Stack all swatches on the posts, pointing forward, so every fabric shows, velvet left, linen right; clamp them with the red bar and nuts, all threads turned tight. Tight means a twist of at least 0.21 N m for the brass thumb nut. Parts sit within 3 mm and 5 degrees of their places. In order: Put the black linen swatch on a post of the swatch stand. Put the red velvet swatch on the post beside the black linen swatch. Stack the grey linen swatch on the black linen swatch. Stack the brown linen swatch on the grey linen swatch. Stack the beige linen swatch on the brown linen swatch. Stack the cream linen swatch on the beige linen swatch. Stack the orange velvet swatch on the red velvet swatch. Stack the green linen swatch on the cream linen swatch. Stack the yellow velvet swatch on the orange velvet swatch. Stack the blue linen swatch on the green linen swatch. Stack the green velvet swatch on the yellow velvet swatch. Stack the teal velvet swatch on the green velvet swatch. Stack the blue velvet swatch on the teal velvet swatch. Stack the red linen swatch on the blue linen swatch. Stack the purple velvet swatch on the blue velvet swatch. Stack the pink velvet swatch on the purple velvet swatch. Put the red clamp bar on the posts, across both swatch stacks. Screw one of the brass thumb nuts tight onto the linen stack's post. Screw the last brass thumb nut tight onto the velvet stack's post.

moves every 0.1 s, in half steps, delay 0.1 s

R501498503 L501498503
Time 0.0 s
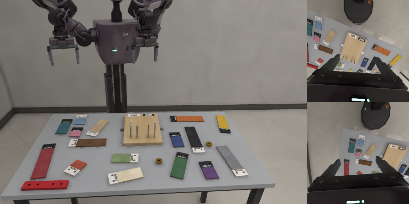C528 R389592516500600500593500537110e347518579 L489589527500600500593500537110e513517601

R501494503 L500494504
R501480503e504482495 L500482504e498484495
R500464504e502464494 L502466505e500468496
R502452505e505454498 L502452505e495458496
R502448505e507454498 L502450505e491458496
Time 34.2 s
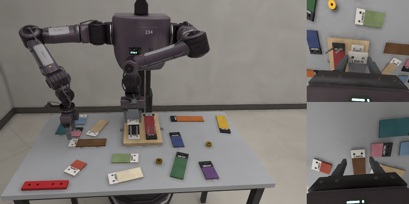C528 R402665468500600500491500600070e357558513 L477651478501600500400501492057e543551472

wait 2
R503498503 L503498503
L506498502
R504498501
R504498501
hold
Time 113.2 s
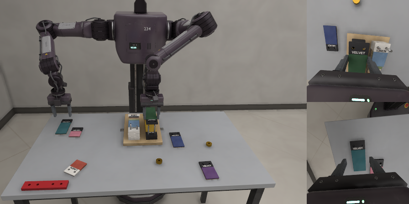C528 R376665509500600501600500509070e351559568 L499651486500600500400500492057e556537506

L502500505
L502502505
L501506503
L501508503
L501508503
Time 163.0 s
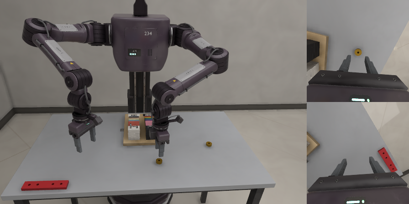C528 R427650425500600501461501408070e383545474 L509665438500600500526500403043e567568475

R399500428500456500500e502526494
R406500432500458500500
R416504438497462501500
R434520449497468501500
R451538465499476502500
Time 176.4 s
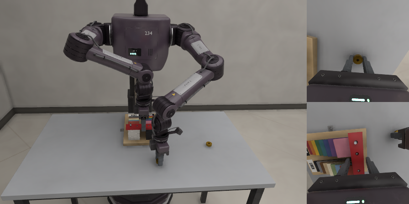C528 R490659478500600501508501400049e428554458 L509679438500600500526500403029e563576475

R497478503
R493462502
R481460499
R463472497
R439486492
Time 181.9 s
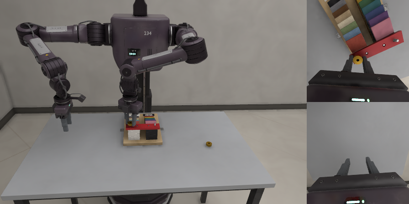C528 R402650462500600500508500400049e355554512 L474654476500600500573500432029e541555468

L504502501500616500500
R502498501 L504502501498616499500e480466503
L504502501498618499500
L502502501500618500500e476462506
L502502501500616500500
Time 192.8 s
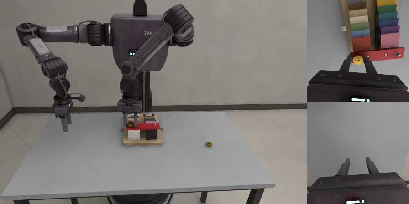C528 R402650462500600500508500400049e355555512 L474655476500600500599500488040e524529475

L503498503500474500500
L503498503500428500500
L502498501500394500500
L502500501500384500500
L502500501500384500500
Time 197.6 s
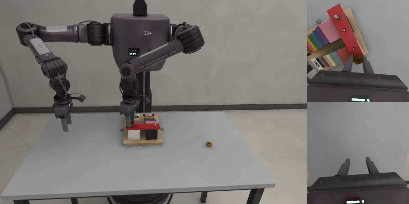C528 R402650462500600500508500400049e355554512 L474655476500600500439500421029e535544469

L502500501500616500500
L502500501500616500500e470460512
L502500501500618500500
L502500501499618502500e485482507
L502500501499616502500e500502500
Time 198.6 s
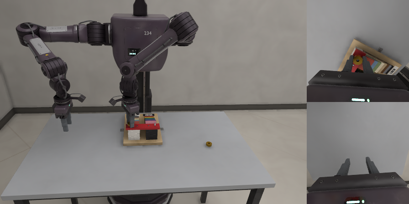C528 R402650462500600500508500400049e355555512 L474655476500600500473500596028e529535472

L504498501500618500500e501506498
L504500501500616500500e500498500
L502500501500616500500e496502500
L502500501500618500500e501504498
L502500501500616500500
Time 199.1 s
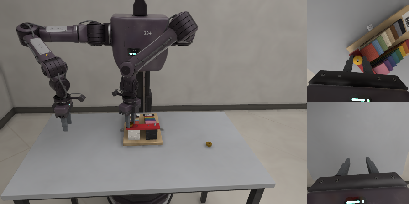C528 R402650462500600500508500400049e355554512 L474655476500600500581500558028e529535472

L502500501500616500500e481478510
L502498501500618500500
L502498501500592500500
L502498501500544500500
hold
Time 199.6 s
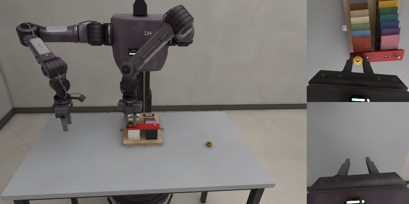C528 R402650462500600500508500400049e355555512 L474655476500600500599500488027e524529475

hold
L500498500500500500513
hold
hold
hold
hold
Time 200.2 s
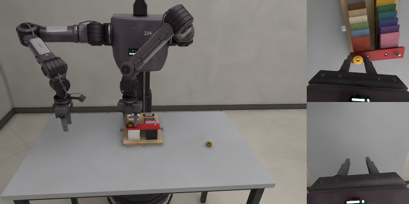C528 R402650461500600500508500400049e355554512 L474655476500600500599500487040e524529475

L503500503
L503500503500490500500
L503498503500450500500
L501498503500408500500
L503500503500388500500
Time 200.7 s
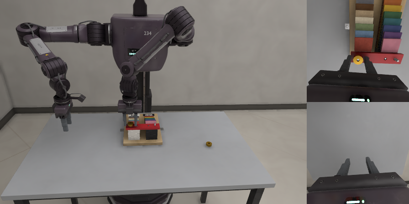C528 R402650462500600500508500400049e355555512 L474655476500600500597500523041e527532473

L503500503500382500500
L504500501498382499500
L501500503498384499500
L501498503500384500500
L501498503499384502500
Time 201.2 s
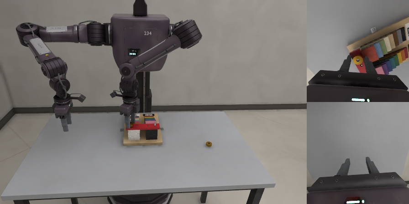C528 R402650462500600500508500400049e355555512 L474655476500600500522500597041e534544469

L503500503500384500500e517536494
L503500503500384500500
L501498503498382499500
L501498503500382500500
L501498503500384500500
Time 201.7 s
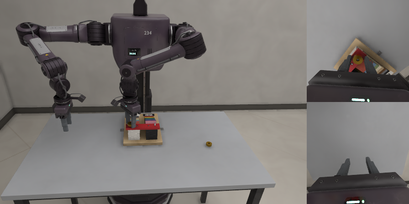C528 R402650462500600500508500400049e355554512 L474655476500600500416500554041e540554468

L501500503500384500500e504532500
L501500503500384500500e498510499
L501500503498384499500e500506500
Re504494495 L501498503498384499500e496498500
L501498503500382500500e500504500
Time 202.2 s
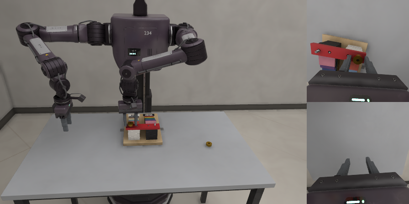C528 R402650462500600500508500400049e355554512 L474655476500600500409500460041e541558468

L501498503500382500500e498496499
L504500501500384500500e500504500
L502498501500384500500e498496499
L501500503500382500500e500504500
L501500503500384500500e500502500
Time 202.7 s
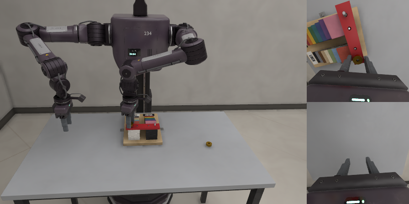C528 R402650462500600500508500400049e355554512 L474655476500600500496500400041e541558468

L503498503500384500500e500504500
L501498503500382500500e498494499
L501500503500390500500e500502500
L502498501500432500500
hold
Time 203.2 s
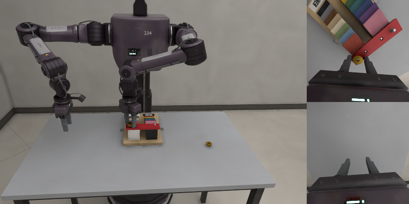C528 R402650462500600500508500400049e355553511 L474655476500600500579500439040e541559468

hold
hold
L501498503500500500460
hold
hold
hold
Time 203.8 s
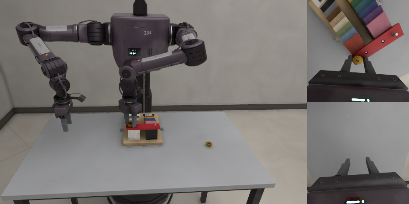C528 R402650462500600500508500400049e355554511 L474655476500600500580500440030e541559468

hold
hold
L501500503499526502500
L501500503499574502500e492474499
L501500503500606500500
L503500503500614500500
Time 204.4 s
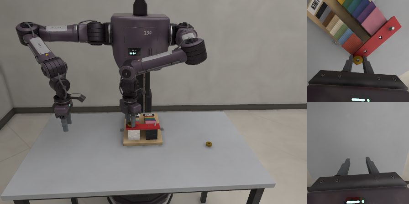C528 R402650462500600500508500400049e355554512 L474655476500600500553500415029e540554468

L503500503500616500500e480462503
L503500503500618500500
L503500503500618500500
L501500503500616500500e476464506
L501500503500616500500
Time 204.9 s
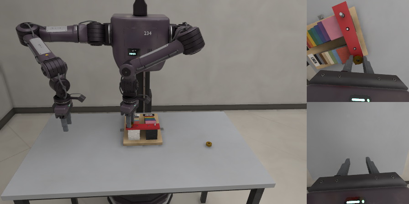C528 R402650462500600500508500400049e355554512 L474655476500600500448500415029e535544469

L501500503498616499500
L501500503499618502500e474462512
L501500503499618502500
L502498501499616502500e486482508
L502498501500616500500e498502499
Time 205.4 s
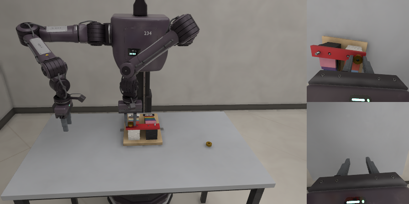C528 R402650462500600500508500400049e355554512 L474655476500600500400500509029e529535472

L501498503500616500500e498502499
L501498503499616502500e497498501
L501498503499618502500e503504499
L501498503500618500500e501504498
L501498503500616500500e496500500
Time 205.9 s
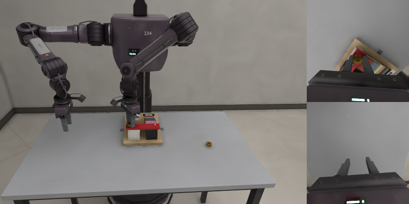C528 R402650462500600500508500400049e355554512 L474656476500600500463500593029e529536472

L501498503500616500500e496502500
L501498503500618500500e497498501
L501498503500618500500e497498501
L500498504502616501500e503502499
L500498504502616501500e495496502
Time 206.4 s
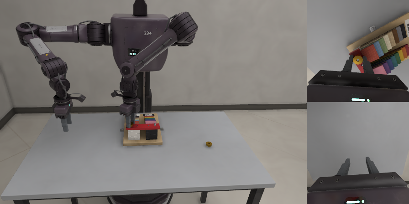C528 R402650462500600500508500400049e355554512 L474656476500600500567500575029e529535472

L500498504500616500500
L502498501500616500500
L502498501500590500500
L502498501500544500500
hold
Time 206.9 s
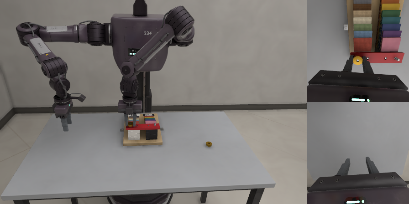C528 R402650462500600500508500400049e355554512 L474656476500600500599500489028e524529475

hold
hold
L502498501500500500513
hold
hold
hold
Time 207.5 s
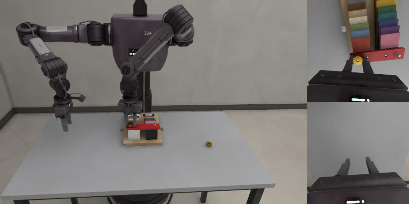C528 R402650462500600500508500400049e355554512 L474656476500600500599500488039e524529475

hold
hold
L503500503498474499500
L501500503498426499500
L501500503499394502500
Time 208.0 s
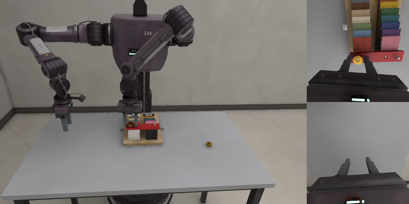C528 R402650462500600500508500400049e355554512 L474656476500600500599500513041e526532474

L503498503499384502500
L503498503500382500500
L501500503500382500500
L501500503500382500500
L501498503500384500500
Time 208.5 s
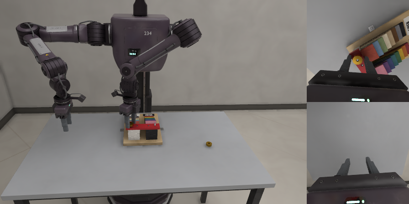C528 R402650462500600500508500400049e355554512 L474656476500600500521500598041e534543470

L501498503500384500500
L501500503500382500500e515534495
L503500503500382500500
L501498503498384499500
L502500501498382499500
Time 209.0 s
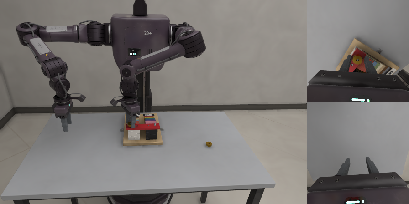C528 R402650462500600500508500400049e355554512 L474655476500600500429500571041e539553468

L501500503500382500500
L501498503500384500500e506528500
L502498501500384500500e500506500
L503500503500382500500e500502500
L501500503500382500500e494500500
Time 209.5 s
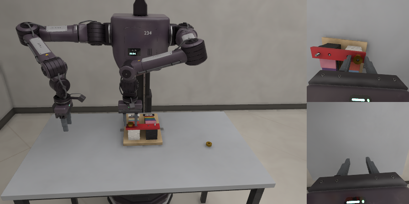C528 R402650462500600500508500400049e355554511 L474656476500600500405500467041e541558468

L501498503500382500500e500504500
L502498501500384500500e494498500
L503498503500384500500e500502500
L501498503500382500500e494500500
L501500503500382500500e498494499
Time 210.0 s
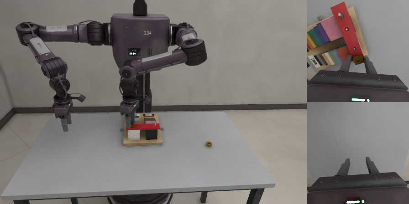C528 R402650462500600500508500400049e355554511 L474656476500600500487500401041e541558468

L501500503500382500500e494498500
L503498503500384500500e500506500
L504498501500382500500e500502500
L504500501500408500500
L501498503500458500500
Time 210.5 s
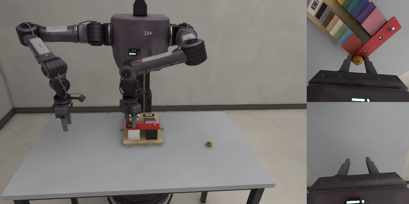C528 R402650462500600500508500400049e355554511 L474656476500600500579500439041e541559468

L501498503500490500500
hold
L501500503
L501500503500500500460
hold
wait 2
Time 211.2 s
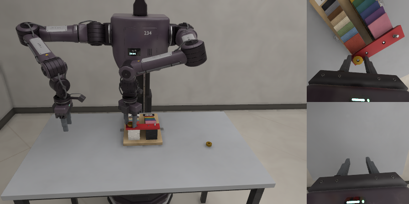C528 R402650462500600500508500400049e355554512 L474656476500600500582500443041e541559468

hold
hold
L501498503499526502500
L501498503499570502500e493476497
L501498503500598500500
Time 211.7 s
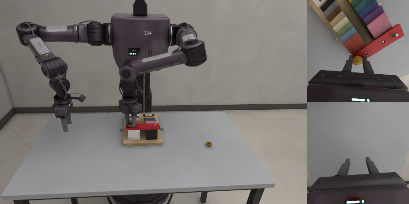C528 R402650462500600500508500400049e355554512 L474656476500600500573500431029e541557468

L501498503500608500500
L501498503500608500500e482464502
L501498503500608500500
L501498503500608500500
L501498503500610500500e483464504
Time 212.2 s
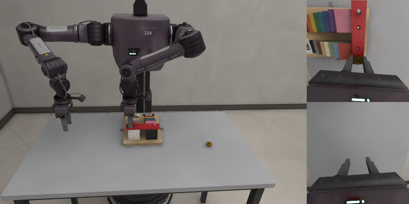C528 R402650462500600500508500400049e355554512 L474656476500600500480500402029e537548469

L500498504500610500500
L500498504500608500500
L500498504500608500500e475464510
L500498504500608500500
L501498503500610500500
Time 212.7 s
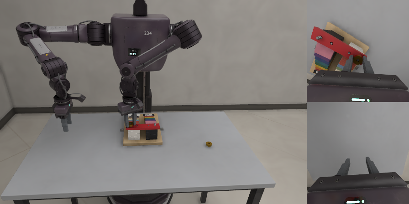C528 R402650461500600500508500400049e355554512 L474656476500600500406500467029e530538471

L502498501499610502500e489480507
L502498501499608502500e497494501
L502498501499608502500e500500500
L500498500500608500500e501506498
L500498500500610500500e501506498
